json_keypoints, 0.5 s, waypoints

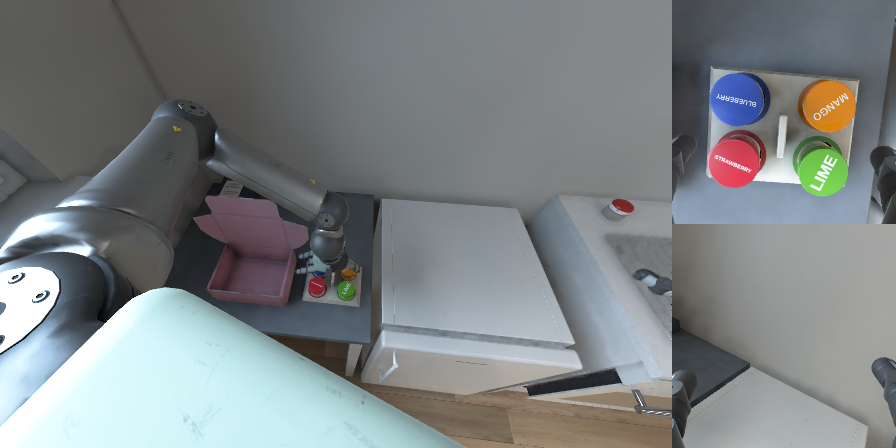R 527 -354 455, 65 75 -8, 75 -62 24, 125, tips 0 -72 145, 23 102 129, 0 71 147, -23 102 129. L 447 202 101, 25 8 -97, 35 -94 1, 125, tips 0 72 146, 23 -99 133, 0 -70 147, -23 -100 132. Base. Head 26 52. Camera 122 31 786, 55 27 -79, 44 -90 0
{"right": {"points": [448.2, -444.2, 464.1, 472.7, -308.6, 437.4, 580.9, -399.2, 471.8], "thumb": [0.0, -72.5, 145.3], "index": [23.0, 102.4, 129.1], "middle": [0.0, 70.5, 147.0], "ring": [-23.0, 102.4, 129.1]}, "left": {"points": [417.8, 191.9, 216.7, 472.3, 133.9, 101.3, 422.2, 270.0, 100.4], "thumb": [0.0, 72.5, 145.5], "index": [23.0, -98.5, 132.8], "middle": [0.0, -70.2, 146.8], "ring": [-23.0, -99.8, 131.7]}, "base": [0.0, 0.0, 0.000], "head": [0.454, 0.909]}

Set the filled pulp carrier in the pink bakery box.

{"right": {"points": [437.3, -362.0, 390.0, 459.4, -233.7, 365.9, 551.1, -294.8, 383.4], "thumb": [0.0, -57.1, 144.5], "index": [23.0, 102.7, 128.8], "middle": [0.0, 49.8, 146.1], "ring": [-23.0, 102.7, 128.8]}, "left": {"points": [416.9, 192.7, 217.1, 465.6, 150.6, 101.6, 427.2, 255.0, 100.9], "thumb": [0.0, 57.4, 144.7], "index": [23.0, -102.7, 128.6], "middle": [0.0, -49.4, 146.8], "ring": [-23.0, -102.4, 129.2]}, "base": [0.1, 0.2, 0.000], "head": [0.453, 0.908]}
